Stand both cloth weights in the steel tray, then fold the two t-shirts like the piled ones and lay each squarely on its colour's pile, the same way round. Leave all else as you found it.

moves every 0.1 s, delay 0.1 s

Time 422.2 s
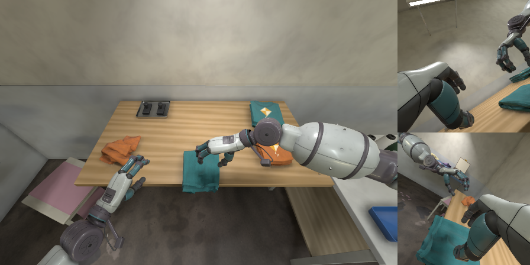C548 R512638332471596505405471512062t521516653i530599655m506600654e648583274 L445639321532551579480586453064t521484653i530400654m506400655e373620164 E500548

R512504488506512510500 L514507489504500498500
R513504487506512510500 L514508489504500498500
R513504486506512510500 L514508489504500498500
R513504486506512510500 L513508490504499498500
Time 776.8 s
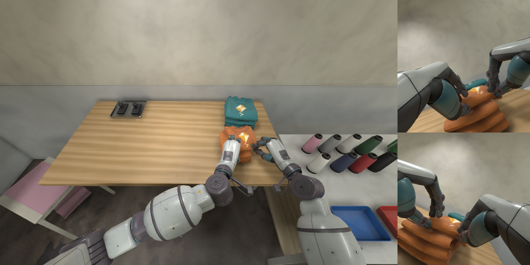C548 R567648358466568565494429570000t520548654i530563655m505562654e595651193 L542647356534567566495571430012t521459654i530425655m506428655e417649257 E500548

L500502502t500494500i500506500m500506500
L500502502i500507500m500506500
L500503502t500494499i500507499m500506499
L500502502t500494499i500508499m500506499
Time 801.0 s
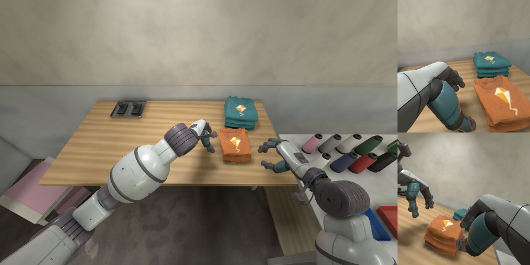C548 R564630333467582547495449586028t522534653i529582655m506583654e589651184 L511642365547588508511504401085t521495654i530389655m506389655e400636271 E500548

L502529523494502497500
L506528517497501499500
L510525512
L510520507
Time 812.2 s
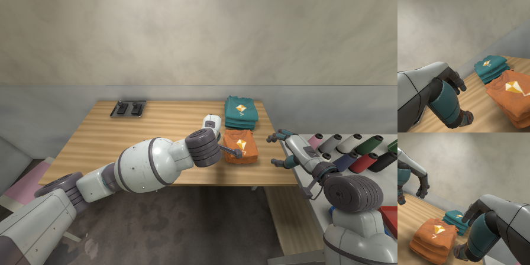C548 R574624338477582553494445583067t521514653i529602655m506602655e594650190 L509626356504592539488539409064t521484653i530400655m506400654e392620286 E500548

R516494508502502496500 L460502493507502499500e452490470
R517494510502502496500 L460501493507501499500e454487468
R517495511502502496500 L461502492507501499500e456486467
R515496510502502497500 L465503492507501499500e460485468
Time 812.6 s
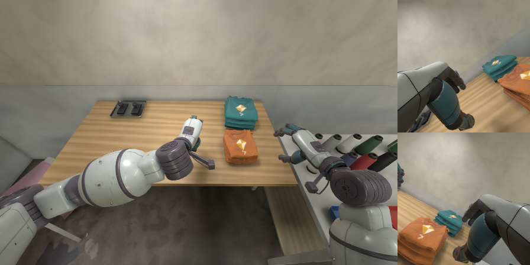C548 R582621342483581556493443582070t521513653i529603655m506603655e598650194 L491626353507587548487549414069t521487653i530397655m506397654e372614273 E500548

R513497508501502497500 L470505493505501499500
R511496507 L476502495504501499500
R508498505501501498500 L483503496503501499500
R504500503 L491502498
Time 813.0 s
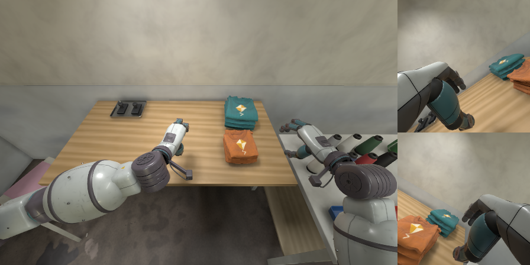C548 R587620346487581557493442581070t521513653i529603655m506603655e601649196 L479627351509583555486555418069t521487653i530397655m506397654e361609262 E500548

hold
R500500500
hold
hold
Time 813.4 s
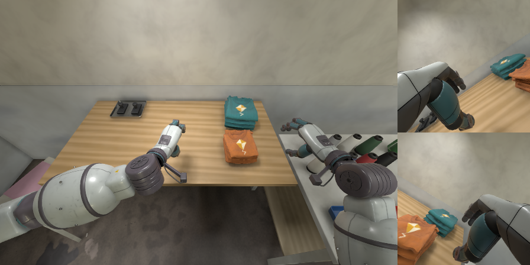C548 R588620346488581558492441581070t521513653i529603655m506603655e601649196 L478627350510583555486556418069t521487653i530397655m506397654e360609261 E500548

hold
hold
hold
hold
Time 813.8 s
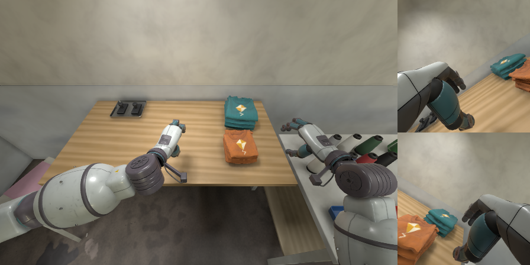C548 R588620346488581558493441581070t521513653i529603655m506603655e601649196 L478627350510583555486556418069t521487653i530397655m506397654e360609261 E500548

hold
hold
hold
hold
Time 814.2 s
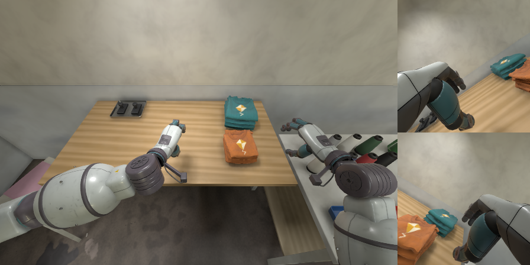C548 R588620346488581558493441581070t521513653i529603655m506603655e601649196 L478627350510583555486556418069t521487653i530397655m506397654e360609261 E500548

done
